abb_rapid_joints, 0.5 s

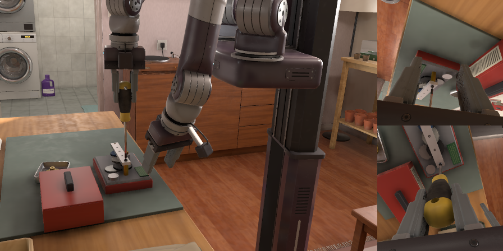R joints -49 44 20 64 -1 52 -45, 388 192 1092, 0 -1 -100, -100 -8 0, 32. L joints 49 11 83 71 51 35 -155, 308 322 970, 25 -40 -88, 86 51 1, 50. Torso joints 884. Base. Camera 352 1134 1331, -13 -94 -31, -99 12 4
T_ROB_R: MoveAbsJ [-49.4,44.3,20.0,64.4,-0.6,51.7,-45.1], vmax, fine, tool0;
T_ROB_R: g_MoveTo 32.3;
T_ROB_L: MoveAbsJ [48.9,10.6,82.7,71.1,50.5,35.4,-155.2], vmax, fine, tool0;
T_ROB_L: g_MoveTo 49.6;
Set_torso [884.5];
Set_base [0.0,0.0,0.0];

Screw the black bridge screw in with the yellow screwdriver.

T_ROB_R: MoveAbsJ [-49.5,44.0,20.2,64.8,-0.9,51.0,-109.6], vmax, fine, tool0;
T_ROB_R: g_MoveTo 0.0;
